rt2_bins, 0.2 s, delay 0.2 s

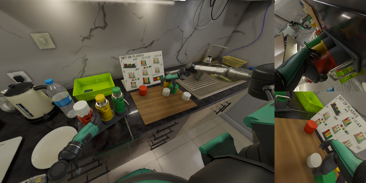R 523 -481 89, 0 1 -100, 85 53 0, 79, tips 15 0 124, 24 94 126, 6 94 125, -10 41 66, -21 39 60. L 433 98 106, 98 13 -17, -13 99 1, 61, tips 15 -8 124, 21 -84 125, 4 -85 126, -13 -85 122, -27 -84 109. Base. Head -23 40. Camera 95 -33 550, 68 -30 -67, -39 -92 1

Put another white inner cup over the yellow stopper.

0 128 128 128 128 128 128 45 128 128 128 128 128 128 128 128 128 128 128 128 128 128 128 128 128 128 128 128 128 134 128 128 128 128 128 128 128 128 128 128 128 128 128 128 128 128 128 128 128 128
